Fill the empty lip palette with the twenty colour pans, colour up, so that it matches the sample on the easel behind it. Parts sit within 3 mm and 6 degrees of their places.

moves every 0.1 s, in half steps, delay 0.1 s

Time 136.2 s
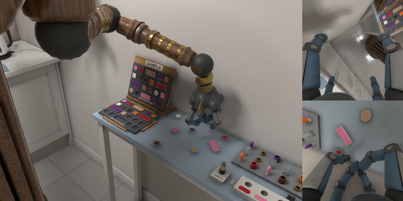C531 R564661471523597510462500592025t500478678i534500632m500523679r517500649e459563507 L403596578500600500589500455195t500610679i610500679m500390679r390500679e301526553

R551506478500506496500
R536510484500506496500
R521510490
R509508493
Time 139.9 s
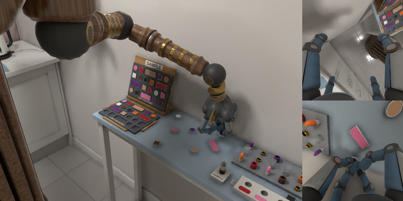C531 R574667467526596509468500595007t500490678i534500632m500517678r517500649e467568505 L403596578500600500589500455195t500610679i610500679m500390679r390500679e301525553

R431488522500506500500
R419492525500506502500
R408496530500508502500
R402500533500508500500
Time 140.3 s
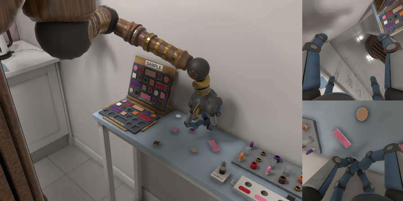C531 R559664472527596508472500596007t500490678i534500632m500517678r517500649e451563507 L403596578500600500589500455195t500610679i610500679m500390679r390500679e301525553

R398500533500508500500
R398500531500508502500
R400500533500506502500
R400502533500506502500
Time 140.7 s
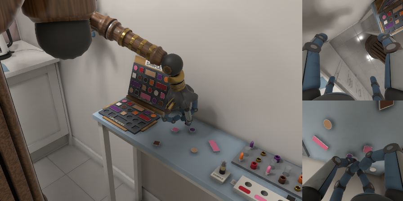C531 R536664479528596507478500598007t500490678i534500632m500517678r517500649e427556506 L402596578500600500589500455195t500610679i610500679m500390679r390500679e301525553

R400500533500508502500
R400500533500508502500
R400500533500506500500
R399500535500506500500e420452459
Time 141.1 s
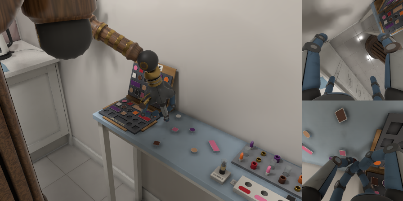C531 R514664487527596505483500599007t500490678i534500632m500517678r517500649e405546499 L402596578500600500589500455195t500610679i610500679m500390679r390500679e301525553

R400500533500508502500e430444460
R402500533500508502500
R412500530500506500500
R425502526500504500500
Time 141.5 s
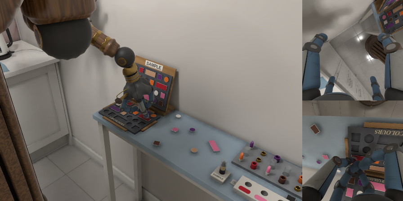C531 R491664495528596503489500599007t500490678i534500632m500517678r517500649e388534489 L402596578500600500589500455195t500610679i610500679m500390679r390500679e301526553

R439506519500504502500e469484474
R456508513500504502500e463512474
R469508507e474516481
R481508504
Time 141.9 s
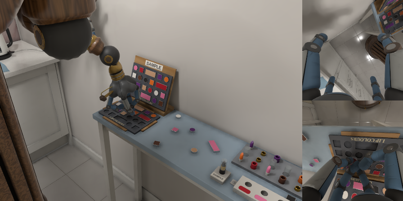C531 R476666500528596502492500600007t500490678i534500632m500517678r517500649e379530482 L403596578500600500589500455195t500610679i610500679m500390679r390500679e301526553

R492508501
R498506500
hold
R500500496
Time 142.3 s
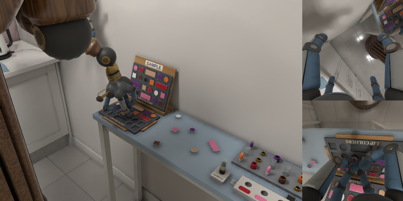C531 R474667501528596502493500600007t500490678i534500632m500517678r517500649e378532480 L403596578500600500589500455195t500610679i610500679m500390679r390500679e302526553

hold
hold
R500502498500504500500e502508502
R500506500498506500500e496516500
